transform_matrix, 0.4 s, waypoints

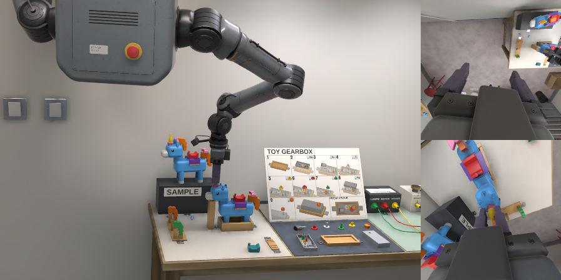R 328 -305 197, 0 1 -100, -100 3 0, 21. L 320 108 591, 0 0 -100, 0 -100 0, 94. Base. Camera -1589 -297 838, 97 1 -25, 3 -100 6
right matrix: -0.034 -0.999 -0.003 0.328 -0.999 0.034 0.006 -0.305 -0.005 0.003 -1.000 0.197; gripper: 0.021
left matrix: 1.000 0.000 0.000 0.320 0.000 -1.000 0.001 0.108 0.000 -0.001 -1.000 0.591; gripper: 0.094
base: 0.000 0.000 0.000

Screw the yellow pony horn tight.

right matrix: -0.033 -0.999 -0.002 0.328 -0.999 0.033 0.004 -0.305 -0.004 0.002 -1.000 0.197; gripper: 0.011
